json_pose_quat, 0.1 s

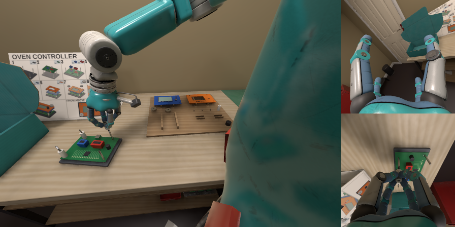R 461 -182 101, 23 15 -96, 21 96 20, 9, tips 0 -9 123, 10 0 122, 0 14 124, -11 0 124. L 344 406 368, 95 -31 -7, -29 -94 17, 126, tips 0 73 123, 73 0 123, 0 -73 123, -73 0 123. Base. Head -55 36. Camera 126 -71 344, 46 -66 -59, -82 -57 0
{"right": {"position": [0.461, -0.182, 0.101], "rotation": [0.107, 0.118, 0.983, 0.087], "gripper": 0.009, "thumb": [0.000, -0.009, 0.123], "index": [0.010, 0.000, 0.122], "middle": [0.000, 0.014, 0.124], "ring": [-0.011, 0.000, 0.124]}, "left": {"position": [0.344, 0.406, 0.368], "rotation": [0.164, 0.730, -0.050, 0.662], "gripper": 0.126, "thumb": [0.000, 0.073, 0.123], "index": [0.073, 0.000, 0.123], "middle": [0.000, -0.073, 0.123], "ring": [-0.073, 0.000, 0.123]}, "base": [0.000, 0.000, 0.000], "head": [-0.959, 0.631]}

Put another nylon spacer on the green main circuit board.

{"right": {"position": [0.459, -0.183, 0.095], "rotation": [0.110, 0.118, 0.983, 0.091], "gripper": 0.000, "thumb": [0.000, 0.000, 0.119], "index": [0.002, 0.002, 0.117], "middle": [-0.002, -0.002, 0.116], "ring": [0.003, 0.002, 0.116]}}
